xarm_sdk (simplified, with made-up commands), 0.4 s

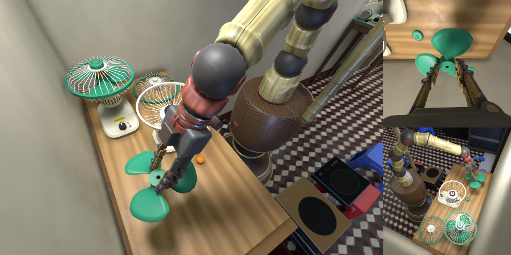R 689 358 211, 42 9 -90, -25 97 -2, 44. Camera 690 545 614, -23 -59 -78, -95 30 5
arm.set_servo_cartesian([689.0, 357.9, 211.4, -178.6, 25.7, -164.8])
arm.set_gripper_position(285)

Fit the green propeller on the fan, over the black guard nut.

arm.set_servo_cartesian([661.9, 302.3, 282.0, -177.8, 25.2, -162.8])
arm.set_gripper_position(262)
